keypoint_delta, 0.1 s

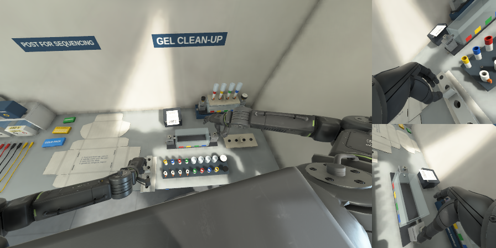R 135 549 342, 0 100 0, -66 0 75, 81, tips 13 -11 103, 20 89 104, 5 90 105, -9 33 56, -18 33 50. L -211 635 163, 0 100 0, 7 0 -100, 18, tips 13 -24 105, 20 -54 105, 5 -54 105, -8 -34 55, -18 -33 50. Base. Head -14 56. Camera 1530, 0 83 56, 100 0 0

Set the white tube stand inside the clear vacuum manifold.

R500500500499500500499500500t500500500i500500500r500500500l500500500 L505510495502500495500501504t500500500i500500500m500500500r500500500l500500500
